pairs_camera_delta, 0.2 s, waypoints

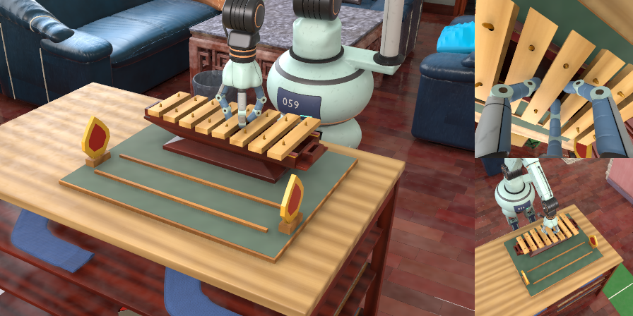R 9 -93 1371, -2 87 49, 86 26 -44, 36, tips 0 -31 147, 19 14 144, -19 14 144. Base. Camera 711, 1 -87 -49

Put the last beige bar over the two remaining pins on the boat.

position x=+0 y=+0 z=+0 grip=+1 thumb thumb_x=+0 thumb_y=-2 thumb_z=+0 index index_x=+2 index_y=+1 index_z=+0 middle middle_x=-2 middle_y=+1 middle_z=+0 | base forward=+0 left=+0 turn_left=+0.0
